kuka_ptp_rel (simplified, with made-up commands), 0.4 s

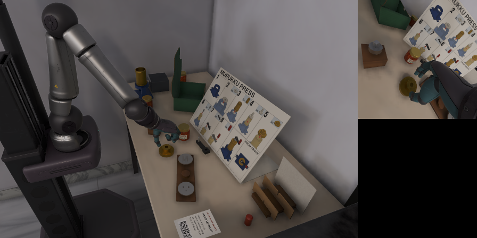R joints -10 11 -41 132 77 30 -105, 415 -94 60, 1 0 -100, 98 18 1, 49, tips 15 15 124, 24 79 125, 7 79 125, -10 40 66, -21 39 60. Torso joints 556. Base. Camera 213 -826 731, 27 76 -59, 94 -33 1

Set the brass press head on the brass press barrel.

PTP_REL {A1 2.99, A2 5.61, A3 2.42, A4 0.90, A5 11.81, A6 1.66, A7 -11.54}
GRIP(49.3)
